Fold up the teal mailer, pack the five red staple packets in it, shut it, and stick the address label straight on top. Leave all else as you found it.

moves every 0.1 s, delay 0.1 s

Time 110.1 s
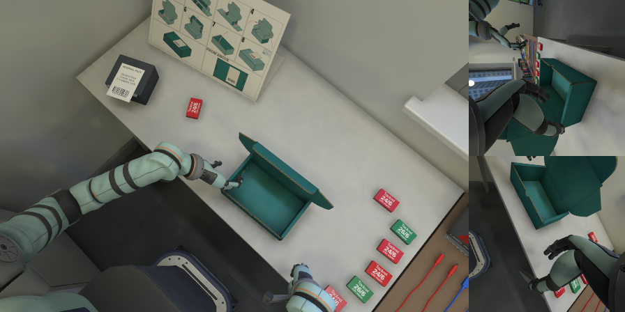C573 R537730241484591461534542584054t512506605i518573606m503573605e539704168 L496734315543577548426500567053t512493605i518428605m503428605e395717287

L486497497
R500499500 L486496497498497501500
L486496497495490504500
L486496497491484507500
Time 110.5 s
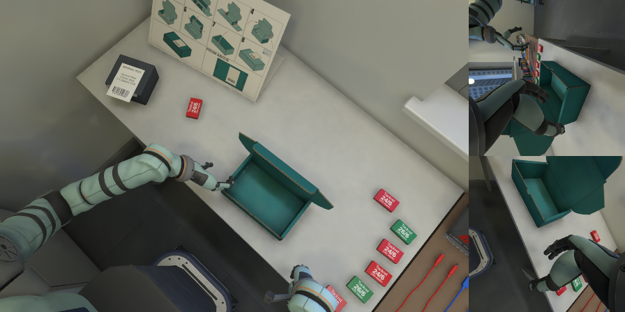C573 R537730241484590461535543584054t512506605i518573606m503573605e539704169 L490732314538580547421500562053t512493605i518427605m503427605e391717286

L487496497489479509500e507505490
L486496497488475510500e512506488
L485496497487474510500e513505490
L484497497487474510500e514504492
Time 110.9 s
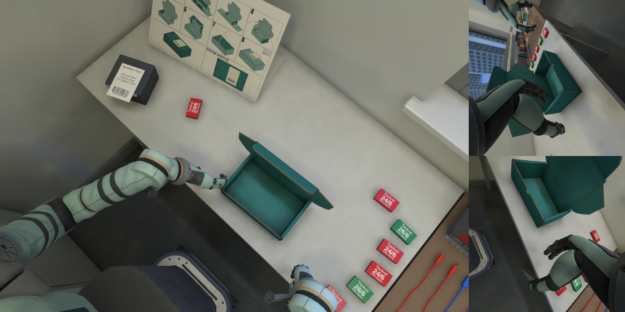C573 R537730241483591461535543584054t512506605i518573606m503573605e539704169 L483732312510591540405497531053t512493605i518427605m503427605e395719281

L484498497487475510500
L483498497487475510500
L482498497487474511500
L481498497486474511500e513500498
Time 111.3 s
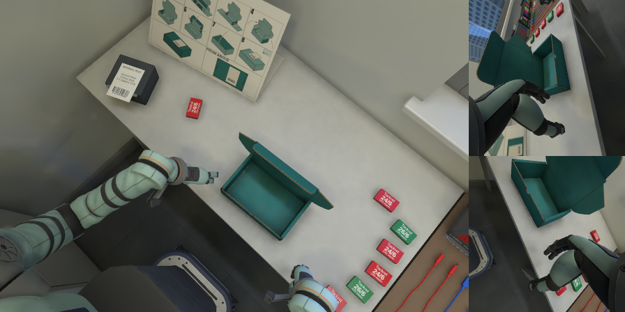C573 R537730241484591461535543584054t512506605i518573606m503573605e539704169 L474732310483597519401484495053t512493605i518427605m503427605e401721278

L480498497486475510500e508499503
L478499498487475511500e503498507
L477500498487474511500e493493518
L482499499490480508500e488491522
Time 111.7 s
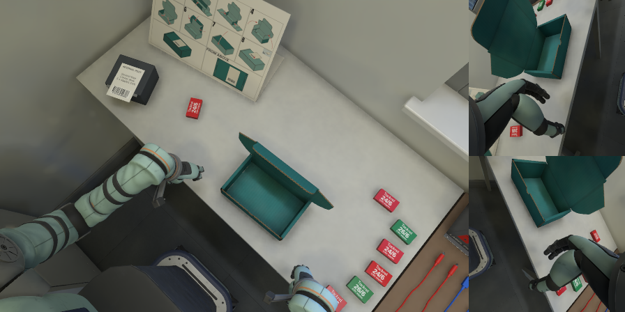C573 R537730241484591461535542584054t512506605i518573606m503573605e539704169 L465732308466594490414465464053t512493605i518427605m503427605e401719282

L491499499495491504500e493494513
L497499499
hold
hold
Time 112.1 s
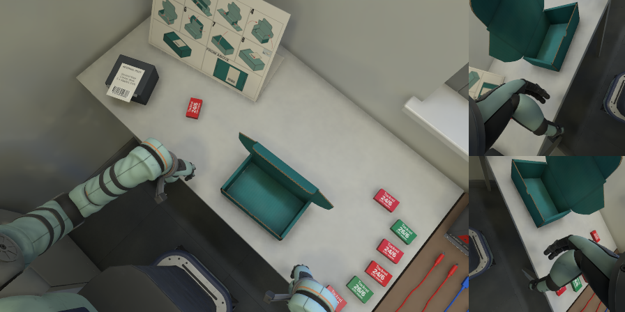C573 R537730241484591461535543584054t512506605i518573606m503573605e539704169 L462732308464592483418460459053t512493605i518427605m503427605e399718285

hold
hold
R499498499
hold
R499499499
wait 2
B501500500
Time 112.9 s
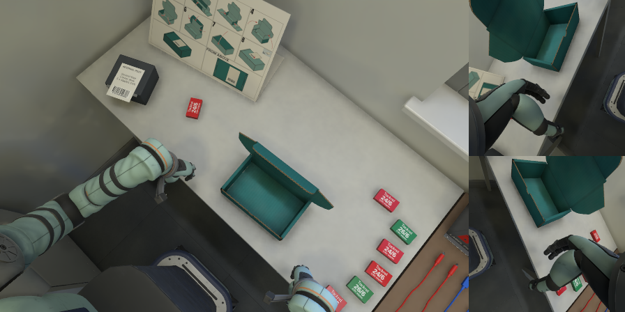C573 R537730241484591461535542584054t512506605i518573606m503573605e539704168 L462732308464592483418460459053t512493605i518427605m503427605e399718285

B510500499
B524500498
B534500498
B534499498
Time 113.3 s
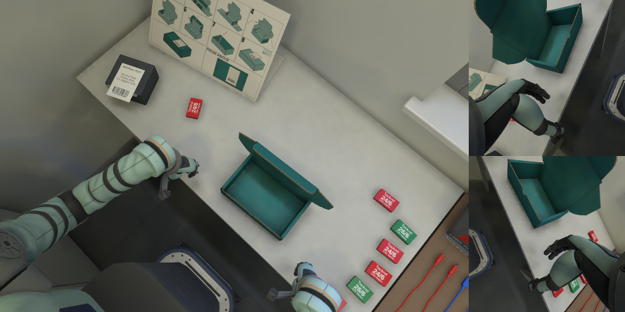C573 R542730246484591461535542584054t512506605i518573606m503573605e545704175 L468731313465592484418461459053t512493605i518427605m503427605e405718292

B523499499
hold
hold
hold
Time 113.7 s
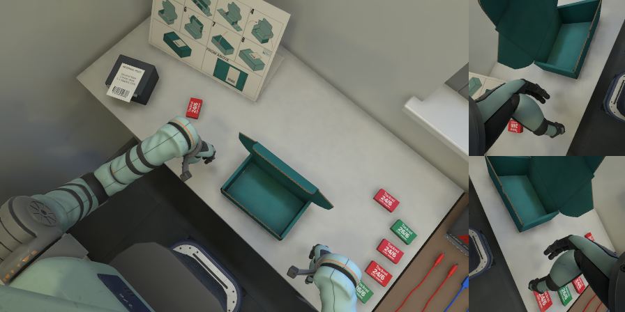C573 R548731251483590461535543583054t512506605i518573606m503573605e549704178 L474732319464592483418460459053t512493605i518427605m503427605e409718296

hold
hold
hold
hold
